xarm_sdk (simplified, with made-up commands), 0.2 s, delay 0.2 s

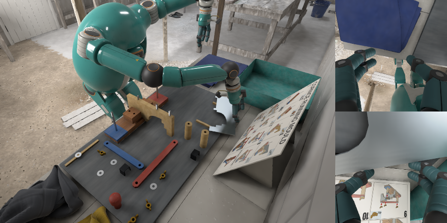R 732 -61 26, 33 10 -94, -13 99 6, 64, tips 0 -41 140, 12 40 141, -12 40 141. L 428 216 204, 0 -1 -100, 0 -100 1, 60, tips 0 39 145, 12 -38 147, -12 -38 147. Base. Camera 785 -827 686, -36 65 -67, 88 47 -2
right.set_servo_cartesian([731.9, -60.6, 26.4, 176.3, 19.8, -173.8])
right.set_gripper_position(433)
right.move_thumb(0.0, -41.3, 140.0)
right.move_index(11.5, 40.0, 141.1)
right.move_middle(-11.5, 40.0, 141.4)
left.set_servo_cartesian([427.9, 215.9, 203.5, 179.3, 0.3, 0.0])
left.set_gripper_position(403)
left.move_thumb(0.0, 39.2, 145.4)
left.move_index(11.5, -37.9, 146.7)
left.move_middle(-11.5, -37.6, 146.7)
base.move(0.0, 0.0, 0.0)

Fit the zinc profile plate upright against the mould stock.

right.set_servo_cartesian([695.0, -55.5, 26.0, 176.9, 14.8, -173.7])
right.set_gripper_position(428)
right.move_thumb(0.0, -41.2, 140.0)
right.move_index(11.5, 39.1, 140.4)
right.move_middle(-11.5, 39.2, 140.7)
left.set_servo_cartesian([427.6, 215.6, 203.7, 179.3, 0.3, 0.0])
left.set_gripper_position(405)
left.move_thumb(0.0, 38.9, 145.3)
left.move_index(11.5, -38.2, 146.7)
left.move_middle(-11.5, -37.9, 146.7)
